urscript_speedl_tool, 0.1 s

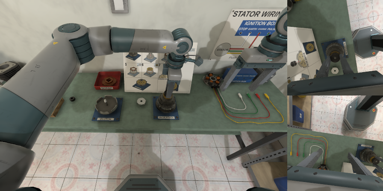R 393 376 355, 0 100 0, -100 0 2, 110. L 124 466 411, 0 100 0, -9 0 -100, 38. Base. Head 0 50. Camera 1365, 0 77 64, 100 0 0

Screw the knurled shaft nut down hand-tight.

speedl(in_tool([0.000, 0.000, 0.000, 0.00, 0.00, 0.00]), a=5) # right
rq_move(37) # right
speedl(in_tool([0.000, 0.000, 0.000, 0.00, 0.00, 2.03]), a=5) # left
rq_move(199) # left
set_base([0.000, 0.000, 0.00])
set_head([0.00, 0.00])
